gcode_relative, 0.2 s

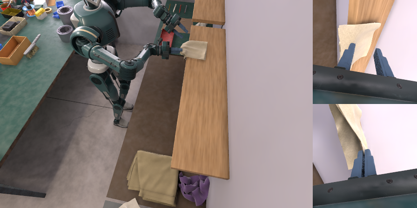R 582 -52 1165, 99 15 0, 0 0 100, 2. L 587 52 1215, 83 -20 -52, 53 0 85, 41. Base. Camera 580 -946 1929, -9 52 -85, 98 17 0

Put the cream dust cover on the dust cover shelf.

T1 G91 G1 X0.0 Y0.0 Z0.0 A0.0 B0.0 C0.0 S3.6
T2 G91 G1 X21.3 Y-1.5 Z-1.5 A0.1 B4.1 C0.4 S36.0
